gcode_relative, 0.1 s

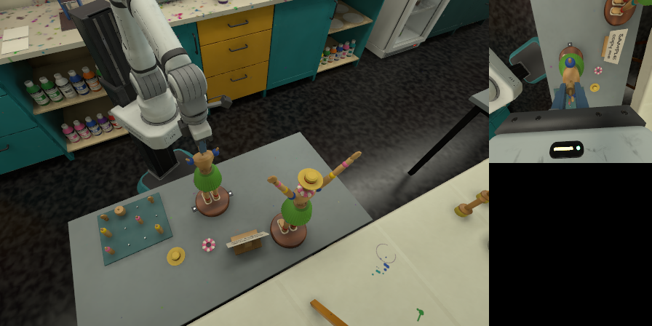R 461 -124 1087, -1 1 -100, 90 -43 -1, 16. Base. Camera 844 -414 1662, -35 46 -82, 79 61 1

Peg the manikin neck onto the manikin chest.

G91 G1 X-0.5 Y-1.7 Z-4.6 A0.0 B0.0 C0.0 S0.0
